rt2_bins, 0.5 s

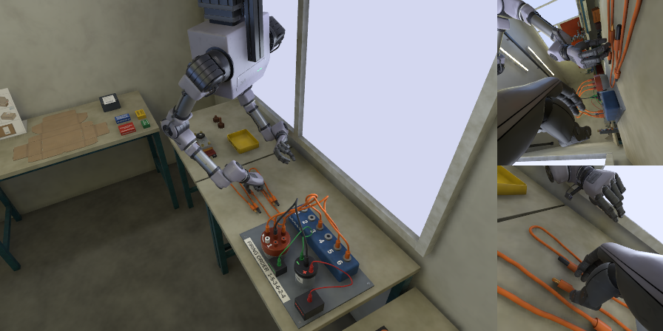R 99 -67 855, -7 4 -100, 45 89 0, 26, tips 15 27 124, 22 68 126, 5 67 125, -11 40 66, -27 38 59. L 199 119 945, 90 -34 -27, 25 92 -31, 30, tips 15 -24 124, 23 -70 125, 5 -70 125, -11 -40 66, -27 -38 60. Base. Camera 769 -1034 1983, -45 63 -64, 84 54 -6

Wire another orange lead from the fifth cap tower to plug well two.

0 142 126 144 131 125 131 188 128 128 128 128 128 128 128 128 128 128 128 128 128 128 128 128 128 128 128 128 128 173 128 128 128 128 128 128 128 128 128 128 128 128 128 128 128 128 128 128
